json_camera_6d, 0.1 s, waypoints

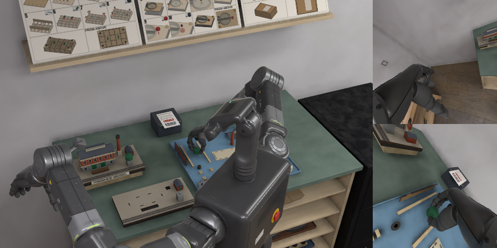R 47 112 2206, -1 80 60, -79 -38 49, 26, tips 15 26 125, 24 67 126, 7 67 126, -10 40 64, -21 40 58. L -384 195 1315, -1 80 60, 83 35 -45, 96, tips 15 12 123, 21 -106 124, 4 -106 125, -13 -107 122, -28 -104 102. Base. Camera 1454, 1 -80 -60
{"right": {"position": [0.047, 0.112, 2.206], "rotation": [-0.617, 0.468, -0.633, -0.787, -0.379, 0.487], "gripper": 0.026, "thumb": [0.015, 0.026, 0.125], "index": [0.024, 0.067, 0.126], "middle": [0.007, 0.067, 0.126], "ring": [-0.010, 0.040, 0.064], "little": [-0.021, 0.040, 0.058]}, "left": {"position": [-0.384, 0.195, 1.315], "rotation": [0.565, -0.493, 0.662, 0.825, 0.345, -0.447], "gripper": 0.096, "thumb": [0.015, 0.012, 0.123], "index": [0.021, -0.106, 0.124], "middle": [0.004, -0.106, 0.125], "ring": [-0.013, -0.107, 0.122], "little": [-0.028, -0.104, 0.102]}, "base": [0.000, 0.000, 0.000]}

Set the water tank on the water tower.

{"right": {"position": [0.047, 0.099, 2.197], "rotation": [-0.616, 0.467, -0.634, -0.787, -0.380, 0.486], "gripper": 0.011, "thumb": [0.016, 0.035, 0.123], "index": [0.023, 0.062, 0.125], "middle": [0.006, 0.061, 0.124], "ring": [-0.010, 0.040, 0.061], "little": [-0.021, 0.040, 0.055]}, "left": {"position": [-0.384, 0.196, 1.315], "rotation": [0.564, -0.493, 0.662, 0.826, 0.348, -0.445], "gripper": 0.096, "thumb": [0.015, 0.012, 0.123], "index": [0.021, -0.106, 0.124], "middle": [0.004, -0.106, 0.125], "ring": [-0.013, -0.107, 0.122], "little": [-0.028, -0.104, 0.102]}, "base": [0.000, 0.000, 0.000]}
